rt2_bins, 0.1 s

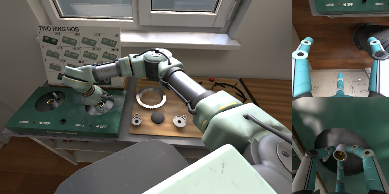R 549 7 49, 22 -13 -97, -37 90 -21, 33, tips 0 -23 146, 20 13 146, -23 13 146. L 419 371 285, 0 0 -100, 0 -100 0, 142, tips 0 82 147, 71 -41 147, -71 -41 147. Base. Head -25 49. Camera 97 -31 559, 59 -29 -75, -43 -90 0

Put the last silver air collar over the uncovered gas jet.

0 128 128 128 128 128 128 222 128 125 129 133 130 130 122 130 130 128 128 128 128 128 128 0 128 128 128 128 128 128 128 128 128 128 128 128 128 128
